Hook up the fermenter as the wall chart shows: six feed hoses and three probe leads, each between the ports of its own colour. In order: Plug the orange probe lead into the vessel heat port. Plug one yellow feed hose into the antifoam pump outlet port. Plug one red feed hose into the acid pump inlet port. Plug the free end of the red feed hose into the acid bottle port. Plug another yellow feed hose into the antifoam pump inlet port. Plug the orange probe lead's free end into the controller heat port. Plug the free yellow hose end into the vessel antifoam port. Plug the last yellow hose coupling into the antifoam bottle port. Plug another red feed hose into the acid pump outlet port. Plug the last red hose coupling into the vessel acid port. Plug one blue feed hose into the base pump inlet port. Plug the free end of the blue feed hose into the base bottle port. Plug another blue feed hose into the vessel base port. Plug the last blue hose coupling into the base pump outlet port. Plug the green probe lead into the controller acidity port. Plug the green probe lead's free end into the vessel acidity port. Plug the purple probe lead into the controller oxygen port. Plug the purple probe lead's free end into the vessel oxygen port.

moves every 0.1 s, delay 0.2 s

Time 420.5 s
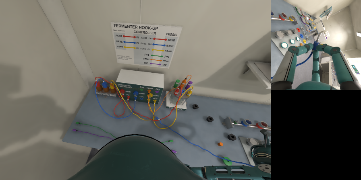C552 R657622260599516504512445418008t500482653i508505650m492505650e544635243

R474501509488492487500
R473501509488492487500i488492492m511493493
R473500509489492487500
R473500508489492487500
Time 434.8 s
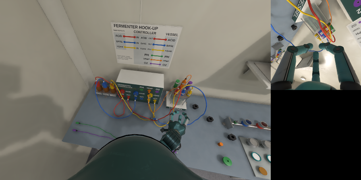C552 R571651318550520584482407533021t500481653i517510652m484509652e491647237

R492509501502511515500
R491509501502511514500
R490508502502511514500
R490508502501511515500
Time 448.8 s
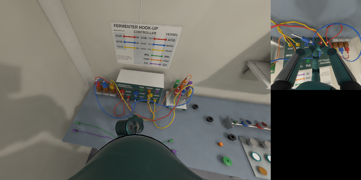C552 R497665321492572568415459533000t500495654i506504654m494504654e503647232

R495500507498487488500
R496501507497487488500
R496502508497487487500
R497503509497487487500
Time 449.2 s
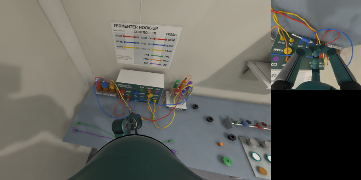C552 R494665324492576564404477515000t500495654i506504654m494504654e502647235

R497504509497487487500
R498505509496488487500
R499506510496488487500
R501506511496488487500
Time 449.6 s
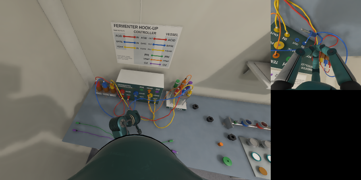C552 R493667327495581558400497496000t500495654i506503654m494503654e501648238

R502507512496488487500t500501499i498499499m502499499
R502508513497488487500t500499499m501499499
R503508512497489487500i499499498
R503505507498494492500t500502498i497498498m503498498
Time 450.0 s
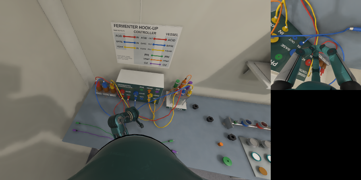C552 R493669332502585552404516478000t500495654i507504654m493504654e500648242

R501502503t500504497i494497496m506497496
R500500500500500500500t500505497i493496496m507496496
Ri493496496
hold
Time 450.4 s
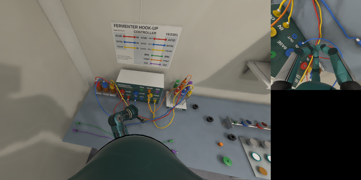C552 R494672335507586550409526467000t500493653i508505654m492504654e499648243

hold
R502503505499497496500t500504498
R505508511497492491500
R507512515496489487500
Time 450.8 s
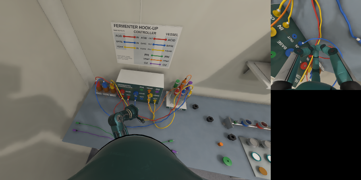C552 R494672335507586550409526467000t500493653i507504654m493504653e499648243

R509514517495488486500m506497497
R511516518495488487500
R514517517496488487500
R514517515497489489500
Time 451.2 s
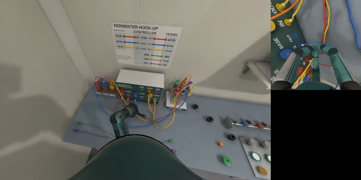C552 R498677341515588546421538452000t500493653i507504654m493504653e498648246

R512516513497491491500
R508511508498494494500
R503505503t500503498i494497497m505497497
hold
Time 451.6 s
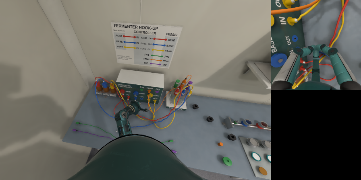C552 R504684348522587543437547438000t500493653i507504654m493504653e498648249

hold
R500499499
R498495498502503503500
R496491496503507507500
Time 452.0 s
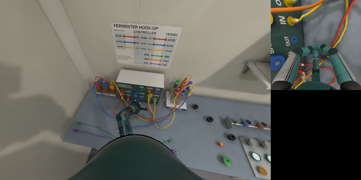C552 R504685349523587544439548436000t500493653i507504654m493504653e498648249

R494488493504510510500
R494486492505512511500
R494487491505513512500
R495489492504513513500t500503498
